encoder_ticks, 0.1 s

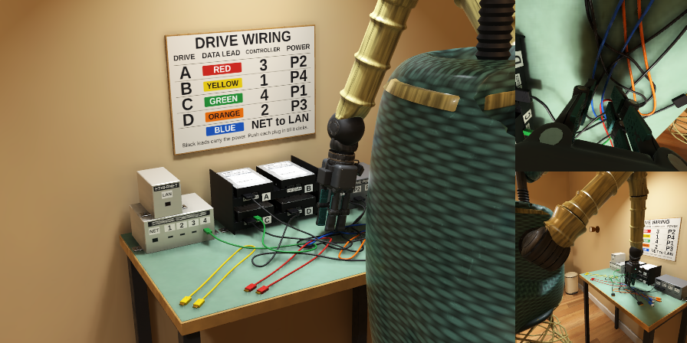R joints 140 9 7 123 -6 -16 102, 612 -171 47, 2 17 -98, -99 12 0, 29. Torso joints 597. Base. Camera -493 692 619, 82 -49 -30, -52 -85 -3
3637,2152,2131,3447,1979,1862,3210,29,597,0,0,2048

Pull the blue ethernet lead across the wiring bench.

3636,2153,2130,3448,1979,1864,3210,15,597,0,0,2048
